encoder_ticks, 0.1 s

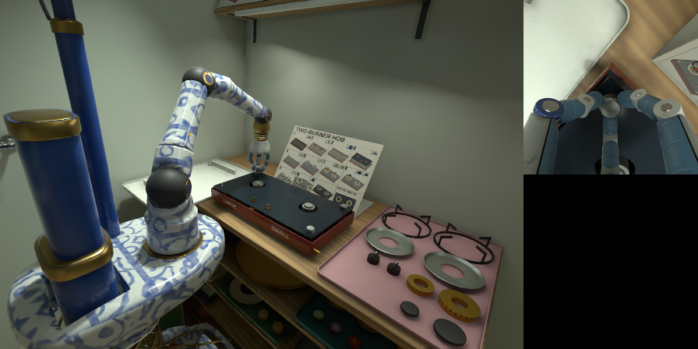R joints -40 38 -35 89 32 58 73, 564 167 90, 6 12 -99, 21 -97 -10, 20, tips 0 -19 146, 16 8 146, -16 8 145. Torso joints 478. Base. Camera -230 -605 527, 67 63 -38, 70 -72 4
1596,2477,1647,3058,2409,2710,2876,20,0,-19,146,16,8,146,-16,8,145,478,0,0,2048

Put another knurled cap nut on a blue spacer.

1596,2477,1647,3060,2409,2708,2875,20,0,-19,146,16,9,146,-16,9,146,478,0,0,2048
